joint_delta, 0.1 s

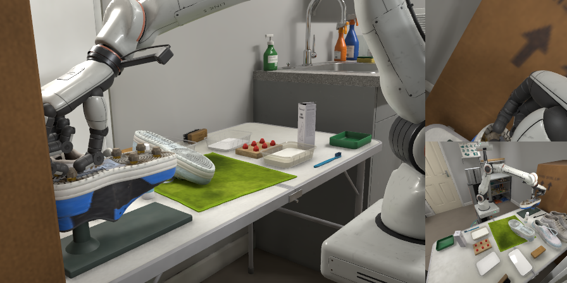R joints -42 19 89 29 57 -87, 456 532 858, 1 12 -99, 0 99 12, 2, tips 24 48 155, 26 80 157, 9 62 98, -14 58 88, -30 56 79. Torso joints 282. Base. Camera -164 844 1072, 66 -71 -24, -73 -68 -3

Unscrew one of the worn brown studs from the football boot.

R521587377453708294498t501506497i500497499m500501499r500500498l500500499 B500500500
